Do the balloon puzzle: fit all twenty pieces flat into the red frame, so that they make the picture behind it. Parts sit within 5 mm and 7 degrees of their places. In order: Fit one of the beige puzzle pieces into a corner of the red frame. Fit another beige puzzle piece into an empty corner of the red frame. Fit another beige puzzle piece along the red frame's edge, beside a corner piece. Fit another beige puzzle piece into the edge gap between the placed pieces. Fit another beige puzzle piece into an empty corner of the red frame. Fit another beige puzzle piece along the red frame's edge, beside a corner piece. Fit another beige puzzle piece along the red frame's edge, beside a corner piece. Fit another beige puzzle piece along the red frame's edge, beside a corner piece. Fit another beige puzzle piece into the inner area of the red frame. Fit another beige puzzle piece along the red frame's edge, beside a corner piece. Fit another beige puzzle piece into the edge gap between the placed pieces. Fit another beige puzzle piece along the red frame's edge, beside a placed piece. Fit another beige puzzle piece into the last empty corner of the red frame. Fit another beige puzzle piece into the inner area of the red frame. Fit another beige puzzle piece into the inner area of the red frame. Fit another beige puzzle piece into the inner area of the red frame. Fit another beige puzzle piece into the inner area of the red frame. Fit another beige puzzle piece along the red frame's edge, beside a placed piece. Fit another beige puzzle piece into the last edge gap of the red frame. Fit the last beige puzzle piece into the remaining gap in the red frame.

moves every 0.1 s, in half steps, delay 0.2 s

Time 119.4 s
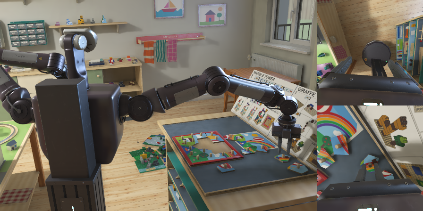C519 R630659537500600500594500467024e551570522 L391618572500600500600500495110e320537543

hold
hold
hold
R498498497500500500481
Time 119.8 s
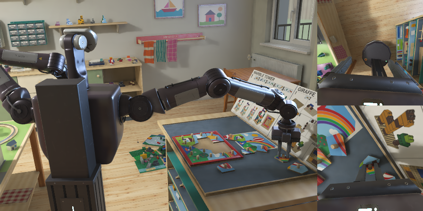C519 R630662537500600501594500467019e551570521 L391618572500600500600500495110e320537543

hold
hold
hold
hold
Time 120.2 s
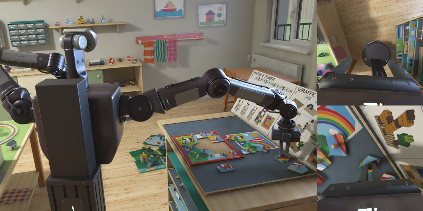C519 R630661537500600501594500467011e552571521 L391618572500600500600500495110e320537543

hold
R496478498
R493458500
R473450510500498500500
R445460518500496500500
R417472529500494500500
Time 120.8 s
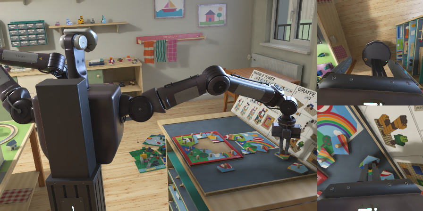C519 R628655538500600501595500468011e550565520 L391618572500600500600500495110e320537543

R395484536500492500500
R384492541498490501500
R379496544498490501500
R377498545501490502500
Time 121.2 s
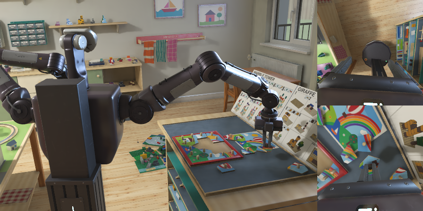C519 R607651546501600500596499473011e542550511 L391618572500600500600500495110e320537543

R377500545501490502500
R377500545499492503500
R377500545499492503500e491492482
R377498545500490500500
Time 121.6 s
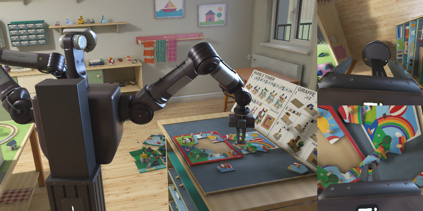C519 R581651556500600500598500480011e537543505 L391618572500600500600500495110e320536543

R379498544500490500500
R388498540501492502500
R402500536501492502500
R425506527
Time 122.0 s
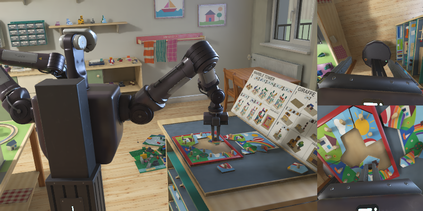C519 R555651566501600500599499487011e536543503 L391618572500600500600500495110e320536543

R451514517500496500500
R475520509
R491522501
R499516498
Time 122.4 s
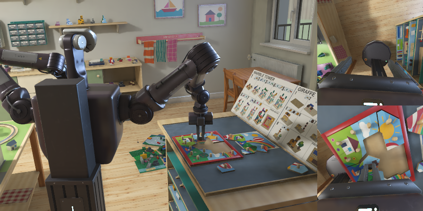C519 R543654571501600500600499490011e538545506 L391618572500600500600500495110e320536543

R499508498
R499502498
R499500498
R499500498
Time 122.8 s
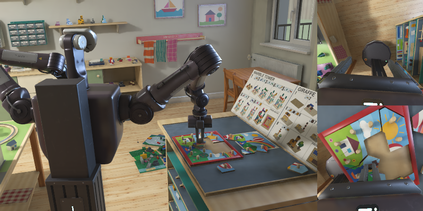C519 R543657571500600500600500490011e539546507 L391618572500600500600500495110e320536543

hold
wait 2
R499502498
R499504498500502500500
R499508498
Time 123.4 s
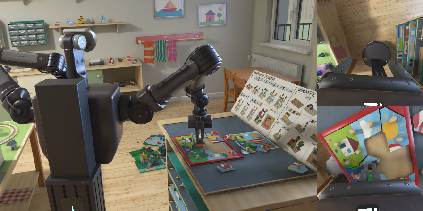C519 R543657571500600500600500490011e540546507 L391618572500600500600500495110e320536543

R499510498
R495510496
R490506495500500500513
R491500494
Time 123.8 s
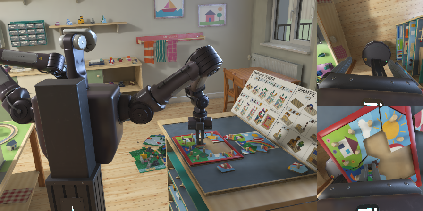C519 R544659571500600500599500490011e541548508 L391618572500600500600500495110e320536543

hold
hold
hold
hold
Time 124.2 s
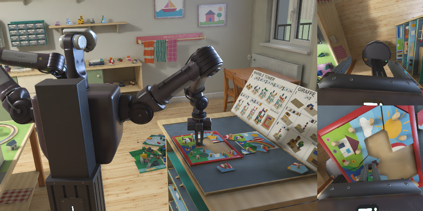C519 R543660571500600500599500490013e541548508 L391618572500600500600500495110e320536543

R497498499
hold
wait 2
R499478498
R502460496
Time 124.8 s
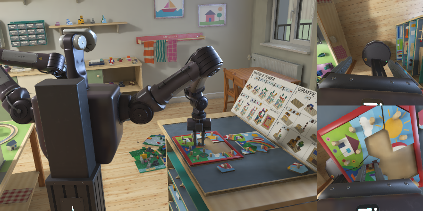C519 R542660570500600500599500490024e541548508 L391618572500600500600500495110e320536543

R519466485500496500500
R539482473500494500500
R564494459500490500500
R584498449500488500500
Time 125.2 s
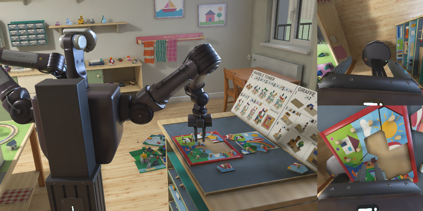C519 R545654568500600500600500491024e537544504 L391618572500600500600500495110e320536543

R595498444500486500500
R596498441500484500500
R597498440502484499500
R599498439502486499500
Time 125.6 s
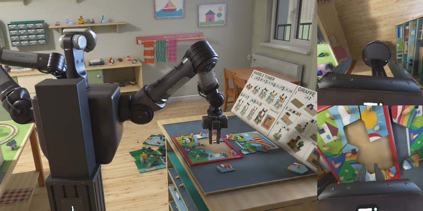C519 R564654558500600500600500501024e534542501 L391618572500600500600500495110e320536543

R599496439499486498500
R597498440499484498500
R597498440500484500500
R597498440500486500500
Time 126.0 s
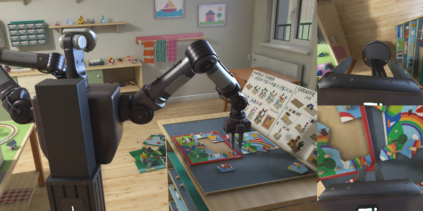C519 R587654544500600500599500513024e536543503 L391618572500600500600500495110e320536543

R597498440499486498500
R597498440501486497500
R597498440501486497500
R596498441500484500500
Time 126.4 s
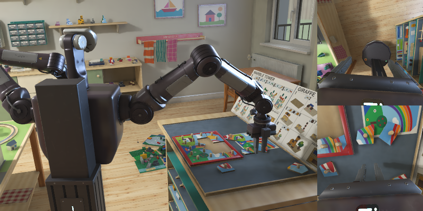C519 R608654531499600500597500524024e542549508 L391618572500600500600500495110e320537543

R589498446500486500500
R579498452501488497500
R559496462501492497500
R539496475501494497500
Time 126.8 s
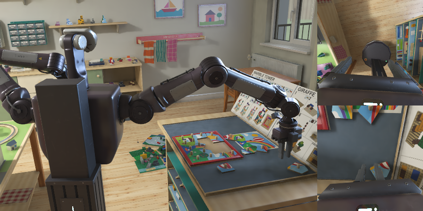C519 R629654519499600500594501534024e549563513 L391618572500600500600500495110e320537543

R519504488
R504514495
R499512498
R499506498
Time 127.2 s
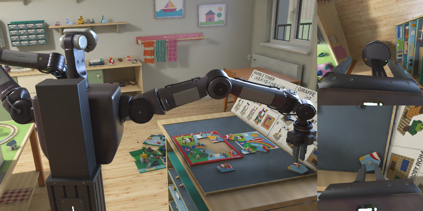C519 R637655515500600500592500538024e552571514 L391618572500600500600500495110e320537543

hold
R497500499
hold
hold
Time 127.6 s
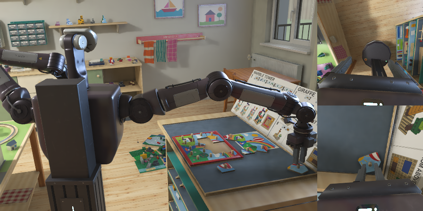C519 R637657515500600500592500538024e552571514 L391618572500600500600500495110e320537543

R498510497
R498522497500500500495
R499522498
R499512498
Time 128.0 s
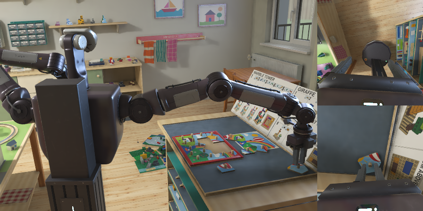C519 R637660515500600500592500538024e552573514 L391618572500600500600500495110e320537543

hold
hold
R496498498
R496498498500500500481
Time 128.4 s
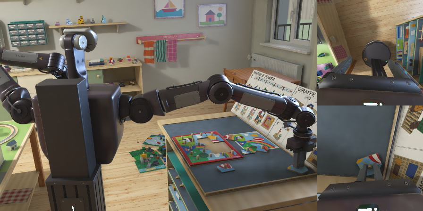C519 R637661515500600500592500538019e553574514 L391618572500600500600500495110e320537543

R497500499
hold
hold
hold
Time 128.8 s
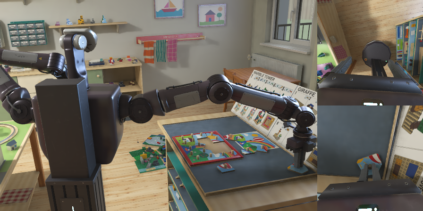C519 R637661515500600500592500538011e553574514 L391618572500600500600500495110e320537543

hold
R496478498
R494458502500502500500
R480450513500514500500
R459458529500526500500
R437470547500540500500
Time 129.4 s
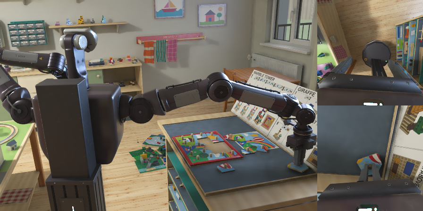C519 R636656515500600500593500536011e551568514 L392618572500600500600500495110e320537543

R420484561500552500500
R412494566500558500500e475452471
R409496570501562502500
R408498571501562502500
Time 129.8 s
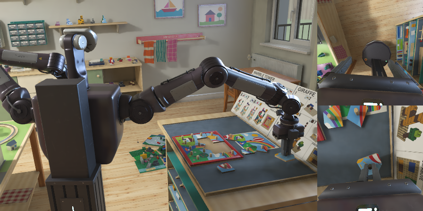C519 R622651527501600500600499503011e545554510 L391618572500600500600500495110e320537543

R408498571501562502500
R408498571501562502500
R408498571500562500500
R408498571500562500500
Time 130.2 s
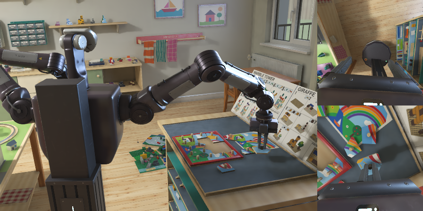C519 R602651543500600500590500457011e542551502 L391618572500600500600500495110e320536543

R408500571501564502500
R408500571501564502500
R409498572500562500500
R408498571500562500500
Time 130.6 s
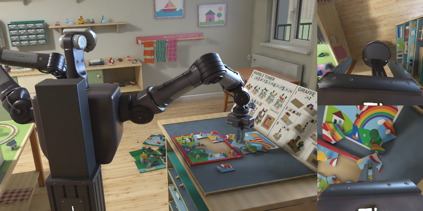C519 R582651559500600500560500420011e544554500 L391618572500600500600500495110e320536543

R409498570501562502500e515518535
R418498564501558502500e504496547
R424500556501552502500e499488550
R441506542501540502500e502498541
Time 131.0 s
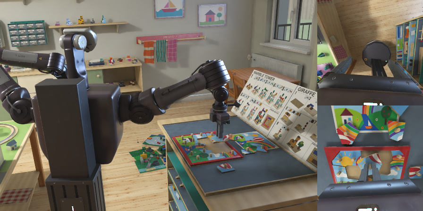C519 R562651575500600500518500402011e546558507 L391618572500600500600500495110e320536543

R462512526500526500500
R481518512500514500500
R494520502
R499516498
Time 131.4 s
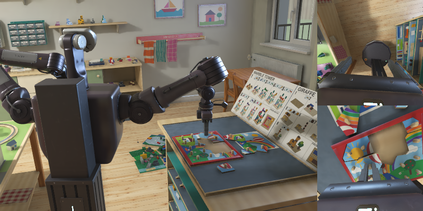C519 R551653584500600500492500400011e548559514 L391618572500600500600500495110e320536543

R499510498
R499504498
hold
hold
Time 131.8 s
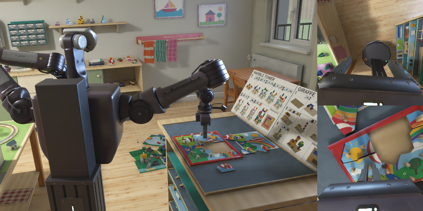C519 R551657584500600500491500400011e548560515 L391618572500600500600500495110e320536543

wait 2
R499502498
R499506498502498499500
R499510498
R498512497
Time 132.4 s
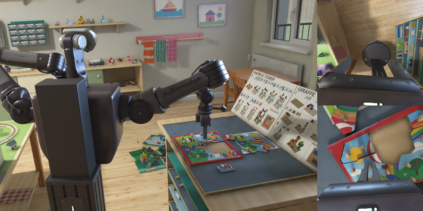C519 R551658584500600500492500400011e548561515 L391618572500600500600500495110e320536543

hold
hold
hold
R498500501
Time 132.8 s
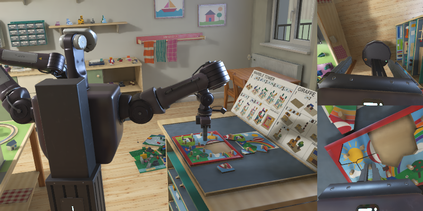C519 R551660584500600500492500400011e549562515 L391618572500600500600500495110e320536543

R498500501500500500513
R500500500
R499500498
hold
hold
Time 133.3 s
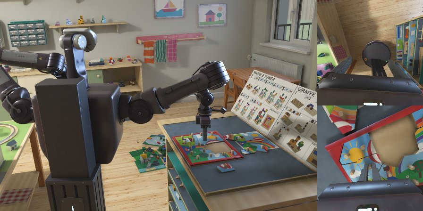C519 R551660584500600500492500400011e549562515 L391618572500600500600500495110e320536543

hold
hold
hold
R499478498
R502460499
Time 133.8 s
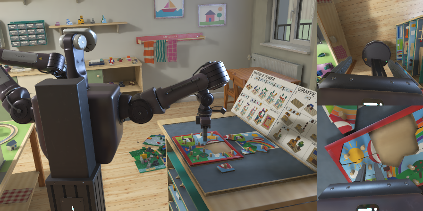C519 R551660584500600500492500400024e549562515 L391618572500600500600500495110e320536543

R521464503
R545482511
R575494521
R601498528
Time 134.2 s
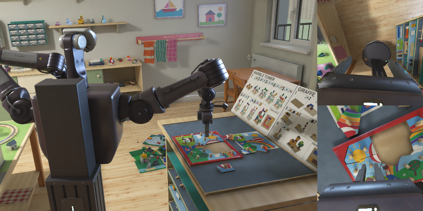C519 R557654586500600500492500400024e548560516 L391618572500600500600500495110e320536543

R609498530
R604498529500498500500
R578496522
R546498513
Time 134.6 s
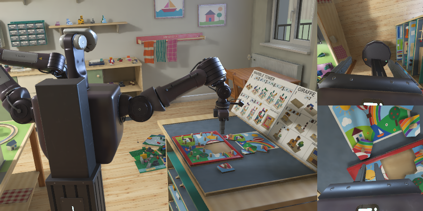C519 R580654592499600500492499400024e547560529 L392618572500600500600500495110e320536543

R520504506
R504512500
R498512497
R496508498
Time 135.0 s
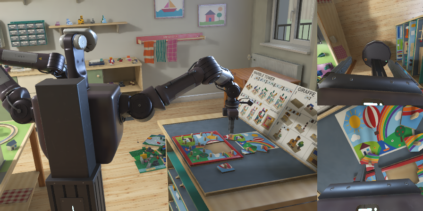C519 R586656594500600500493500400024e546561534 L391618572500600500600500495110e320536543

hold
R499498498
hold
hold
R496512498
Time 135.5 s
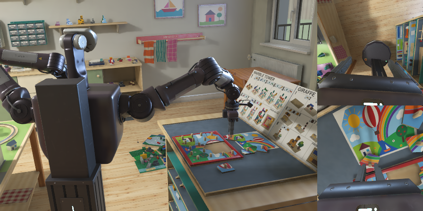C519 R586657594500600500493500400024e546562534 L391618572500600500600500495110e320536543

R497524499502500499495
R497520499
R497510499500500500500
hold
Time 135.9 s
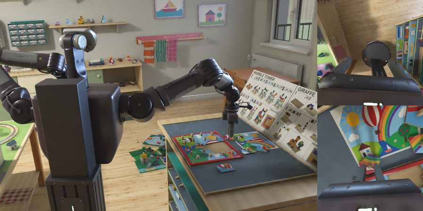C519 R586661595500600500493500400024e547564534 L391618572500600500600500495110e320536543

hold
hold
R498498497500500500481
hold
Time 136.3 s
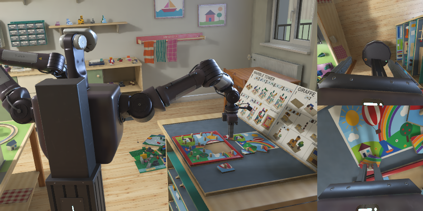C519 R586661595500600500493500400019e547564535 L391618572500600500600500495110e320536543

hold
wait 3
R498478497
R497458495500504500500
R485452488502518499500
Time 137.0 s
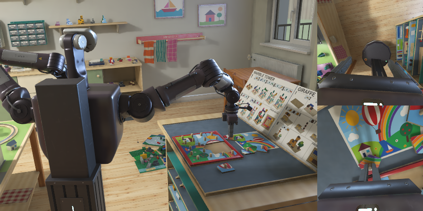C519 R586661594500600500493500400011e547563534 L391618572500600500600500495110e320536543

R472458475500536500500
R459472462500558500500e509496447
R448484452500574500500e507494436
R441494445500584500500e501488435
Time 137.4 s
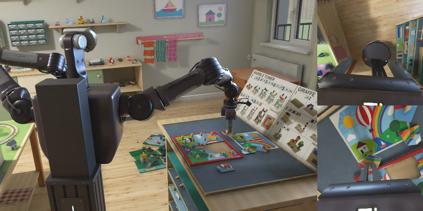C519 R582652591500600500473501404011e548561525 L391618572500600500600500495110e320536543

R438496444500588500500e493480440
R438496444500588500500e491486442
R440496446499588503500e494498442
R444498450499582503500e494500447
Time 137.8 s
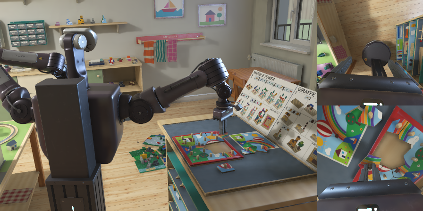C519 R570651580501600500421501439011e547558510 L391618572500600500600500495110e320537543

R452500455500572500500
R463506464500556500500
R473512477500536500500
R485520488500518500500
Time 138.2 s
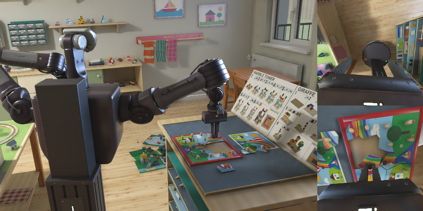C519 R558652569501600500400501492011e545557499 L391618572500600500600500495110e320536543

R495522496
R500516500
R499510498500500500500
hold
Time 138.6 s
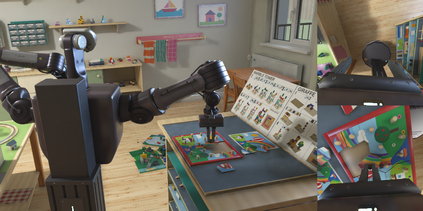C519 R556656568500600500400500504011e546559499 L391618572500600500600500495110e320536543

hold
R499498498
hold
hold
R499498498500502500500
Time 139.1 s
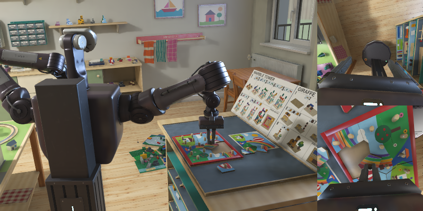C519 R556657567500600500400500504011e546559499 L391618572500600500600500495110e320536543

R499500498500504500500
R498502497
R498504497
R497506499
R497510499
